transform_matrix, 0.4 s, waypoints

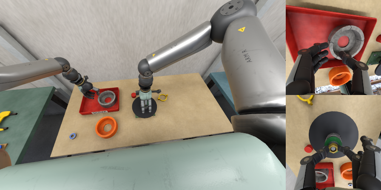R 462 -66 148, 1 0 -100, -100 -1 -1, 17, tips 0 -18 144, 23 78 145, 0 16 146, -23 77 145. L 595 309 108, 0 -22 -98, 0 -98 22, 27, tips 0 23 145, 23 -21 147, 0 -21 147, -23 -21 146. Base. Head -7 56. Camera 128 -8 739, 55 -7 -83, -13 -99 0
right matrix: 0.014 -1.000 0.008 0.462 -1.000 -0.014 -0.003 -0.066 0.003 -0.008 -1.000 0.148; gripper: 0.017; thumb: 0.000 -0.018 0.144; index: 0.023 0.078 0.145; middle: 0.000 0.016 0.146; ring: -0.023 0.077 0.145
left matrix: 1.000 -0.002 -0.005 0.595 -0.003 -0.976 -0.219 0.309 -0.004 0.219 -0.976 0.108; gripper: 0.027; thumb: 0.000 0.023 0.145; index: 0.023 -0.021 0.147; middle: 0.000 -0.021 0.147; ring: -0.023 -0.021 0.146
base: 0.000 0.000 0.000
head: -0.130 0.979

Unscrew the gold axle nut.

right matrix: 0.011 -1.000 0.010 0.461 -1.000 -0.011 -0.003 -0.066 0.003 -0.010 -1.000 0.150; gripper: 0.018; thumb: 0.000 -0.019 0.144; index: 0.023 0.079 0.145; middle: 0.000 0.017 0.147; ring: -0.023 0.078 0.145
left matrix: 1.000 -0.007 -0.003 0.595 -0.007 -0.978 -0.208 0.310 -0.001 0.208 -0.978 0.108; thumb: 0.000 0.024 0.145; middle: 0.000 -0.022 0.147
head: -0.132 0.977
